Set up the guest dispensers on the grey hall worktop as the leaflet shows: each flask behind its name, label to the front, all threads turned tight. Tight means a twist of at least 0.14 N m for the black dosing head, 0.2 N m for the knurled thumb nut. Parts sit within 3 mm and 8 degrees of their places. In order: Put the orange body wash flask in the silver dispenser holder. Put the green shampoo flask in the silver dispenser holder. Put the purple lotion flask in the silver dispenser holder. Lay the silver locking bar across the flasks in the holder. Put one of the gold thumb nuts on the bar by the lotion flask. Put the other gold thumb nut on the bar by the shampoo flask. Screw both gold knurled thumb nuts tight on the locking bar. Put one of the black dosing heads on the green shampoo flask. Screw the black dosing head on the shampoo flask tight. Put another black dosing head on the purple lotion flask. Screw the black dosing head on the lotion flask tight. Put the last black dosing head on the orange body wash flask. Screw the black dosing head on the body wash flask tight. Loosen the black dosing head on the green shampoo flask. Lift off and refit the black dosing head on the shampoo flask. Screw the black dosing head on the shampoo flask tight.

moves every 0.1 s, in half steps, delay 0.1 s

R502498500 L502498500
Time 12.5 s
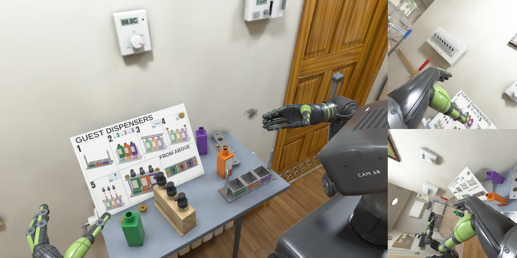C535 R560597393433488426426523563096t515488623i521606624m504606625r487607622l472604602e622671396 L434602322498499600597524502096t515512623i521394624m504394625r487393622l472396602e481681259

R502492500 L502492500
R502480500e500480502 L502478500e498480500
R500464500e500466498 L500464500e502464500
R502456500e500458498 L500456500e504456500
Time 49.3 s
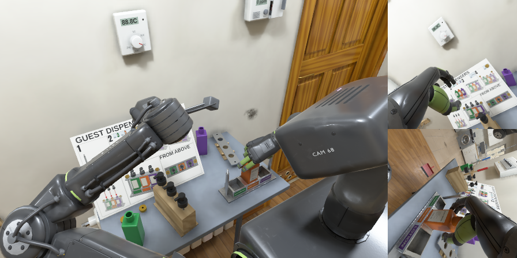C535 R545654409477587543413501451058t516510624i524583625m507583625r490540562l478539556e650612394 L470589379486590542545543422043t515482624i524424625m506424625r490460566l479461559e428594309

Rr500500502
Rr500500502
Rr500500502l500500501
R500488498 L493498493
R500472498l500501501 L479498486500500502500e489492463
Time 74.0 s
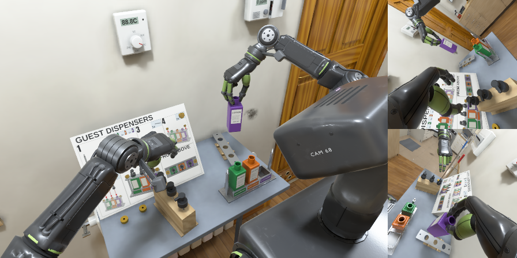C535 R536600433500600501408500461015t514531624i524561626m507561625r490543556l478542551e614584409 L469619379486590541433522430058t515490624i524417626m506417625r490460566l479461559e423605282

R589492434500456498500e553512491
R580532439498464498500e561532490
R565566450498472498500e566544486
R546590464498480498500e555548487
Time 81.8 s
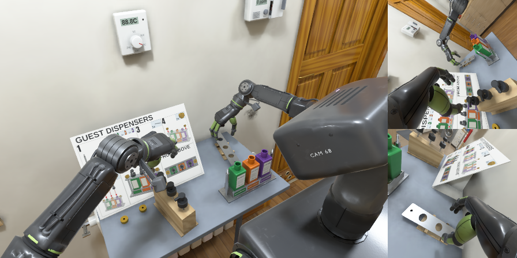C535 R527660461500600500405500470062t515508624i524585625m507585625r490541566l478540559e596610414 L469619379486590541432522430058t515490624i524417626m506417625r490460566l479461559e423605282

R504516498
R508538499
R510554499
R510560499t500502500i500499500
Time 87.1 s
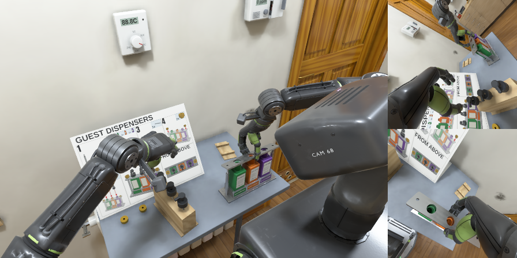C535 R545644410515594470453534582037t515521624i524573625m506573625r490543556l478542551e626583406 L469619379486590541433522430058t515490624i524417626m506417625r490460566l479461559e423605282

R507498489510500505500
R507500491519500510500
R507500493525500514500
R507500493527500517500
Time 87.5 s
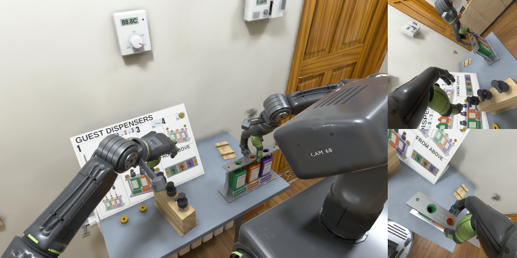C535 R545645409508598482451520585037t515521624i524573625m506573625r490543556l478542551e630584404 L469619379486590541432522430058t515490624i524417626m506417625r490460566l479461559e423605282

R505500494527500515500e517506494
R502502496523500512500
R500500498515500509500
R500500500
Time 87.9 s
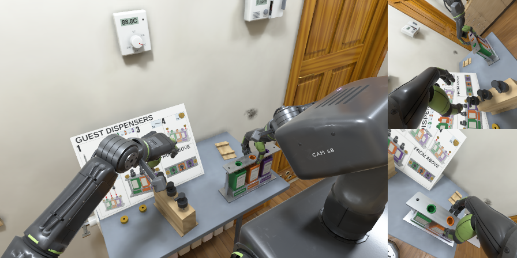C535 R545645409499600499450501587037t515521624i524573625m506573625r490543556l478542551e633586403 L469619379486590541433522430058t515490624i524417626m506417625r490460566l479461559e423605282

R500498500502500502500
hold
hold
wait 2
R500500498
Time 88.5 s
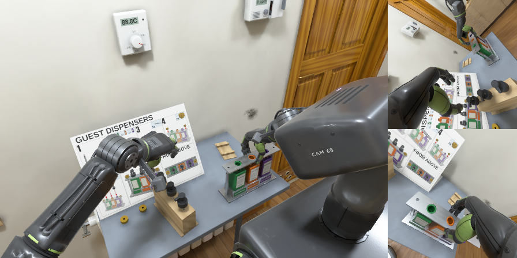C535 R545645409498600499450500587037t515521624i524573625m506573625r490543556l478542551e634586403 L469619379486590541432522430058t515490624i524417626m506417625r490460566l479461559e423605282

R500504500502500498500
R500508500
R500508498
R502508498
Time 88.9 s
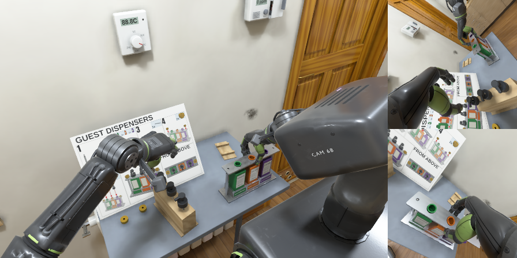C535 R545647409499600500450499587037t515521624i524573625m506573625r490543556l478542551e632587404 L469619379486590541433522430058t515490624i524417626m506417625r490460566l479461559e423605282

R502508498
R502508498
R500508498
R500508498
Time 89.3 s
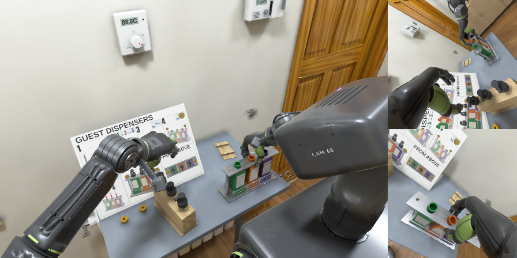C535 R545649409499600500450499587037t515521624i524573625m506573625r490543556l478542551e632588404 L469619379486590541432522430058t515490624i524417626m506417625r490460566l479461559e423605282

R502510498
R502496498
hold
hold
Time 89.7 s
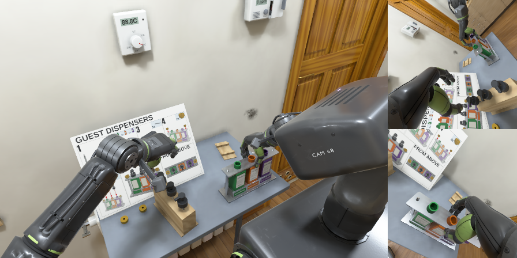C535 R545649409499600500450499587037t515521624i524573625m506573625r490543556l478542551e632588404 L469619379486590541433522430058t515490624i524417626m506417625r490460566l479461559e423605282

hold
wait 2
Rt502523494i498488497m500489497
Rt500499500i500499500m500499500
Rt500498500i500502500m500502500
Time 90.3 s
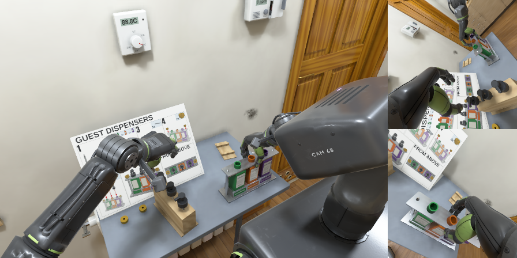C535 R545649409499600500450499587039t515519624i523573625m506573625r490543556l478542551e632588404 L469619379486590541432522430058t515490624i524417626m506417625r490460566l479461559e423605282

Rt500497500i501504500m500504500
Rt500490499i500511500m500511500r500499502l500499501
Rt500489499i500511500m500511500r500497503l501498505
Rt500494500i500505500m500505500r500498506l500499504
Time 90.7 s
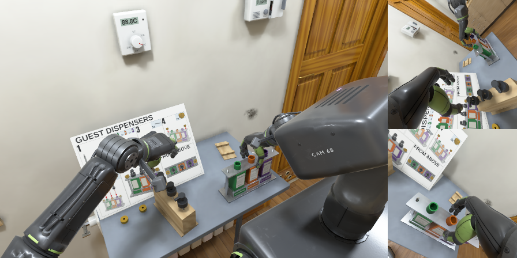C535 R545649409499600500450499587059t515510624i524584625m506584625r490541558l478540552e632588404 L469619379486590541432522430058t515490624i524417626m506417625r490460566l479461559e423605282

Rr500499504l501498504
Rt500502501i500498500l501499504
Rr500500502l501499504
Rr500500502
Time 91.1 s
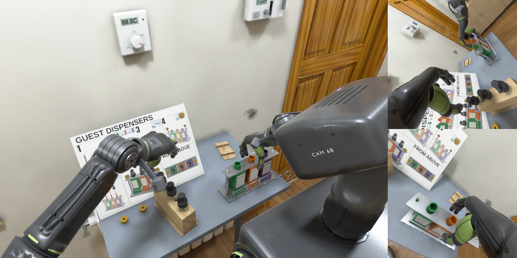C535 R545649409499600500450499587059t515510625i524583625m506584625r490540562l479539558e632588404 L469619379486590541433522430058t515490624i524417626m506417625r490460566l479461559e423605282

Rr500500502
Rr500500502
R502490496r500500502 L494502499498502500500t500495500i500510500m500505500
R502474496 L482512500496506500500
R500452498 L457512504492512497500t500495500i500505500m500505500
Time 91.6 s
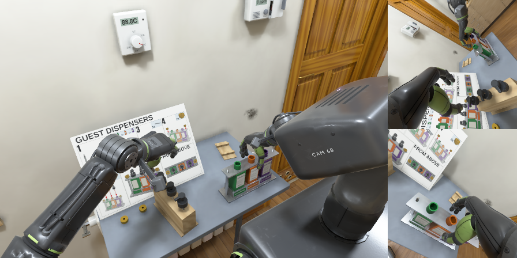C535 R545648409499600500450499587059t515510625i524583625m506584625r490540565l479539559e633587404 L468620379487590541432521430051t515487625i524422626m506419626r490460566l479461559e423606282

R502432500504500502500 L427500509484520497500t500496500i500502500m500505500
R506414503510500503500 L413508512476530496500t500496500m500505500
R511402507514500503500e518464478 L418536512472540495500t500496500
R521398514518502504500e525468474 L439568512468544499500t500496499i499503499m500502499
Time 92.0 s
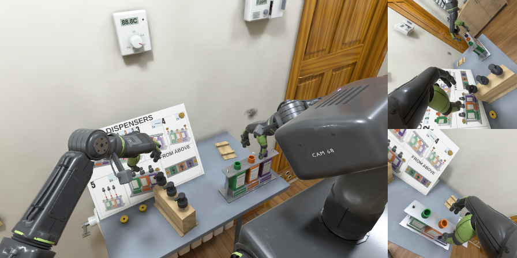C535 R546632410497600505451494587059t515510625i524583625m506584625r490540565l479539559e636581400 L452624381496596529420515441041t515482625i524426626m506426626r490460566l479461559e423608288

R532400523522502506500e537482469 L463592509468544501500t501489498i499506499m500506498r500500498l500500498
R543410534524500506500 L483604506470540503500t500499500i500499500m501500500r500500501l500500501
R552418545526500506500 L496602504475534506500i500498501m500498501r500500501
R559426552526502506500 L502592502483524506500m500497501
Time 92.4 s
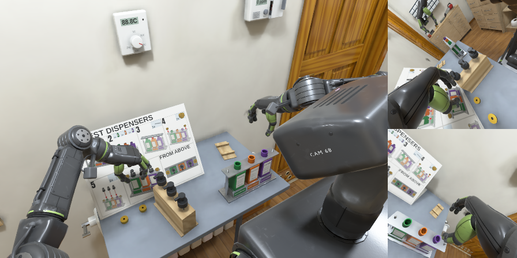C535 R553611417493597522452478585059t515510625i524583625m506584625r490540565l479539559e646581393 L445645382502600506406504467033t515476624i523428625m507429625r490460565l478461559e426613304

R561432554524502506500 L502578500491512505500i500499500
R557436552522500506500 L500562498t500501500e505520509
R550440545518500504500 L498546498e502512502
R539446534514502503500 L498530498500500500500
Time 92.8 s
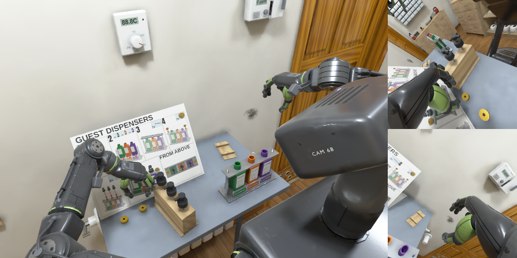C535 R566597430489592537454462580059t515510625i524583625m506584625r490540565l479539559e655587387 L445661382500600500403500475037t515479624i523427626m506427625r490460566l478461560e428618306

R524460522508502503500
R513476511504500500500 L500500498
R506488503
R502496498
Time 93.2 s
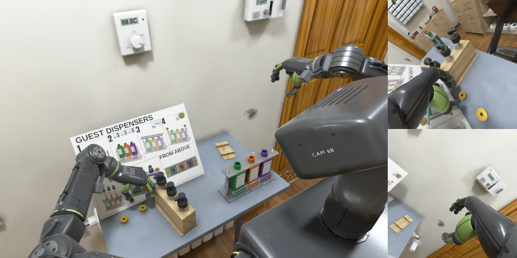C535 R570589435488590542455457578059t515510625i524583625m506584625r490540565l479539559e657588386 L445664382500600500403500475038t515479624i523427626m506427625r490460566l478461560e428619306

hold
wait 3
L502498500
hold
L502498498
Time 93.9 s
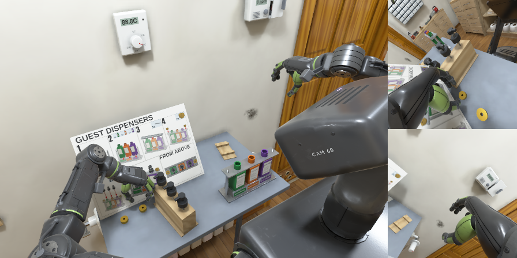C535 R570589435488590542455457578059t515510625i524583625m506584625r490540565l479539559e657588386 L445664382500600500403500475038t515479624i523427626m506427625r490460566l478461560e428619307

hold
hold
hold
L500514498
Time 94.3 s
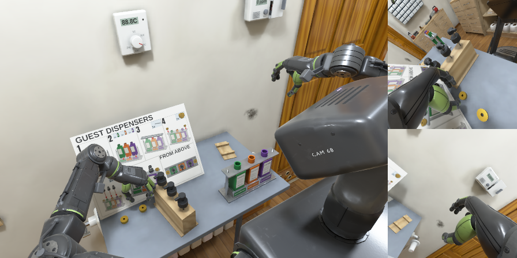C535 R570589435488590542455457578059t515510625i524583625m506584625r490540565l479539559e657588386 L445664382500600500403500475038t515479624i523427626m506427625r490460566l478461560e428619306

L500530500
L500544500
L500550500t500499500i500501500m500501500
L502546500t500494499i500503499m500503499r500500499l501500499
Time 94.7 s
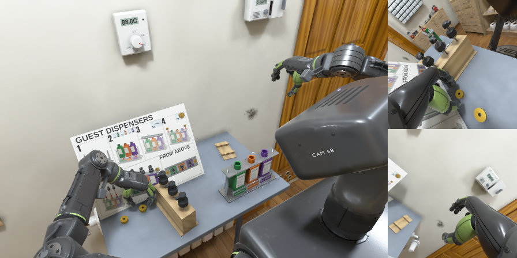C535 R570589434488590542455457578059t515510625i524583625m506584625r490540565l479539559e657588386 L445673382500600500403500475037t515479624i523427626m506427625r490460566l478461560e429623307

L502532498t501487498i500507499m500506499r500500497l501500497
L500516498t502481495i499510498m499509497
L500504498t501485496i499509498r500500497l501500497
Lt499510502i500496501m500496501r500500502l500500502
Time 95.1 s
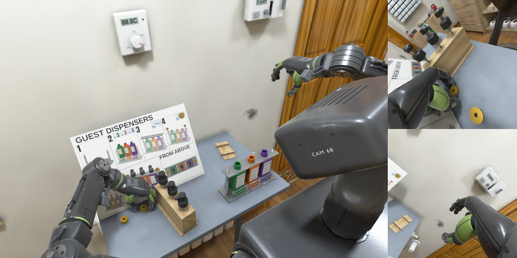C535 R570589435488590542455457578059t515510625i524583625m506584625r490540565l479539559e657588386 L445678383500600500403500475019t516467622i523433624m506434623r490460563l479461557e430625307

Lt499506502i500498501m501498502
Lt500496500i500502500m500502501r500500501l500500501
Lt501484496i500508498m500508498r500500497l500500497
Lt502482495i499510498m500509497l501500497
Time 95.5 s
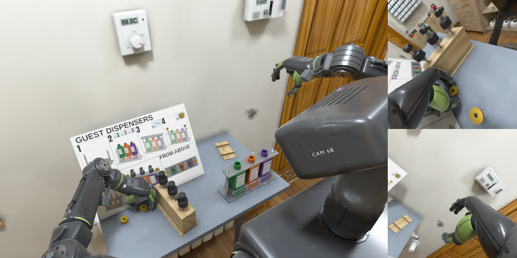C535 R570589435488590542455457578059t515510625i524583625m506584625r490540565l479539559e657588386 L445678383500600500403500475019t515468623i523433625m506434625r490460564l479461558e430625307

Lt500501500i500500501m500501500r500500502l500500502
Lt500494499i499503499m500504499r500499501l500500501
Lt501487496i499507498m499507498r500499498l500499498
Lt501489497i500505498m500505498r500500497l501500497
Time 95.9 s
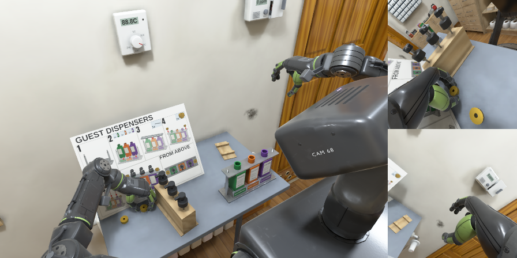C535 R570589435488590542455457578059t515510625i524583625m506584625r490540565l479539559e657588386 L445678383500600500403500475019t516468623i523434625m506435625r490459563l479460557e430625307

Li500506499m500506498r500500497l501499498
Lr500500497l500500498
Lt500489497l500500498
Lr500499497l500500498
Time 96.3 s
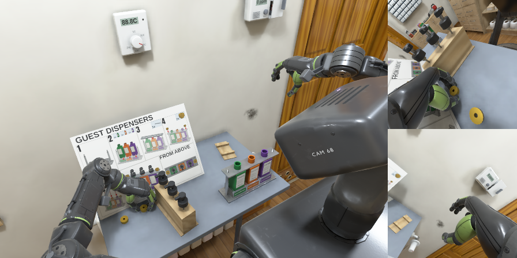C535 R570589435488590542455457578059t515510625i524583625m506584625r490540565l479539559e657588386 L445678383500600500403500475018t516468623i524434625m506435625r490460560l479460554e430625307

hold
R502498498 L500494498m500505498r499499498l500499498
R514498495 L500480498
R533498493500500496500 L500460498
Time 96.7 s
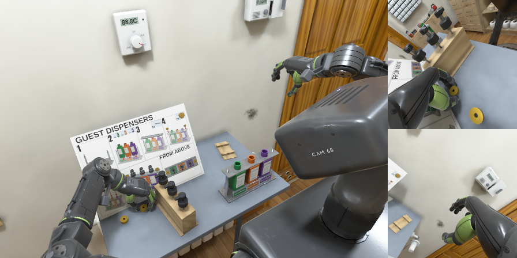C535 R572589434488590542455458578059t515510625i524583625m506584625r490540565l479539559e657589385 L445676383500600500403500475018t515468623i524434625m506435625r490458557l478459552e429624307

R559496491501502492500 L500438498t501489497r500499499l500499499e494472499
R579496491501504490500 L500420498e492460499
R585498490501502490500 L502412498500498500500
R581498492501502488500 L506408499498496500500
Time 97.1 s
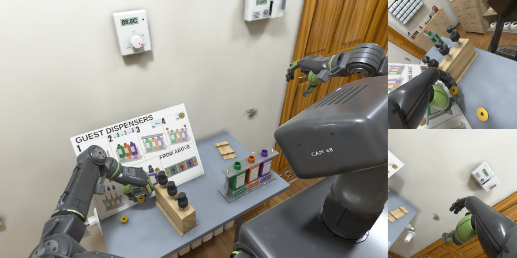C535 R587589433495590543453460579059t515510625i524583625m506584625r490540565l479539559e664597379 L445661383500600500403500475018t516468624i524434625m506435625r490458556l478458551e428617307

R561498494 L506400501500494500500
R539498496500502496500 L508394501500492500500
R518498496 L510392501500490500500
R506496497500500498500 L514390503500490500500e501448514
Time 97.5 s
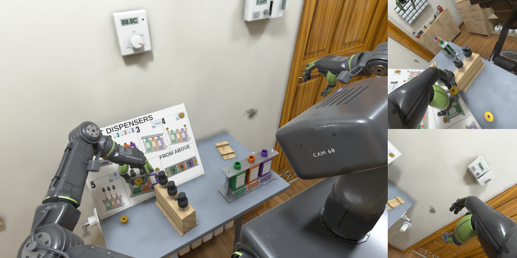C535 R597589432499590543452462579059t515510625i524583625m506584625r490540565l479539559e667602375 L447638383500600500405500469018t516468624i524434625m506435625r490458556l478458551e427609308

L524392504500488500500
L533394507500486500500
L541400510500486500500
L549404513500486500500
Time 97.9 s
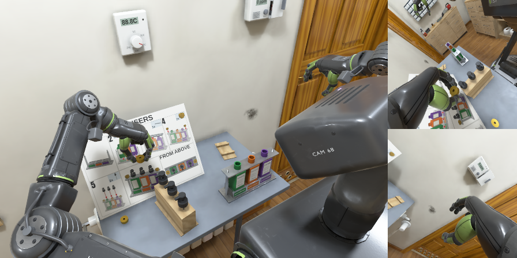C535 R597589432500590543452462579059t515510625i524583625m506584625r490540565l479539559e667602375 L454615385500600500408500460018t516468624i524434625m506435625r490458556l478458551e429598312

L557410515500486500500e519448528
L567416518500486500500
L578430521500484500500
L588446524500484500500
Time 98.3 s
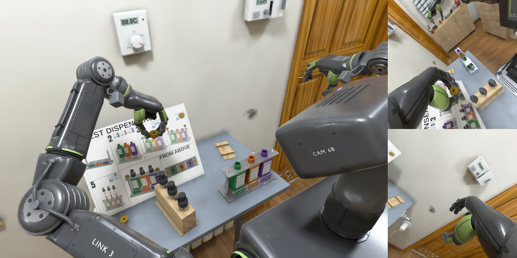C535 R597589432500590543452462579059t515510625i524583625m506584625r490540565l479539559e667602375 L469597390500600500414500450018t516468624i524434625m506435625r490458556l478458551e434588319

L594460527500484500500
L600472529502482500500e535466535
R498498496 L602486530502482500500e535470533
L602496528502484500500t501488496i499507498r500499499e537478536
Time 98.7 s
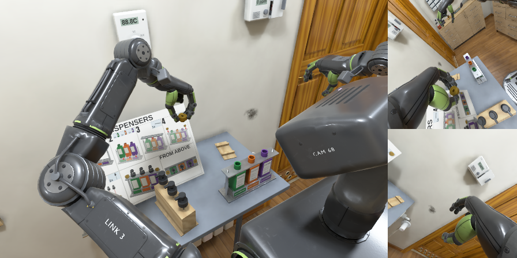C535 R597589432500590543452462579059t515510625i524583625m506584625r490540565l479539559e666602375 L491591397500600499421499439018t516468624i524434625m506435625r490458556l478458551e442580327

L602504528502484498500t502486496m500507498e540482540
L600512527502484498500t502484495i498508498e544486542
L600518527502484500500t502483494i498509497m499508497e548484541
L598526527500484500500e552484541
